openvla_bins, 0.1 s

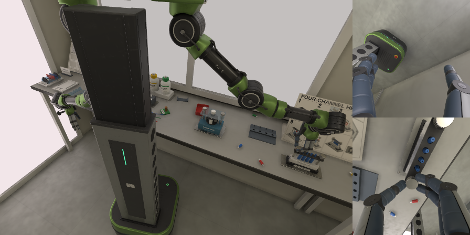R 626 151 949, -4 78 62, 5 63 -78, 17, tips 0 -18 145, 12 16 147, -12 16 146. L -715 37 1350, 19 81 55, -31 -48 82, 126, tips 0 75 145, 12 -74 147, -12 -74 147. Base. Camera 1663, 4 -78 -63

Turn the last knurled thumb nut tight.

128 128 128 126 160 154 2 128 128 128 128 128 128 128 128 128 128 128 128 128 128 128 255 128 128 128 128 128 128 128 128 128 128 128 128
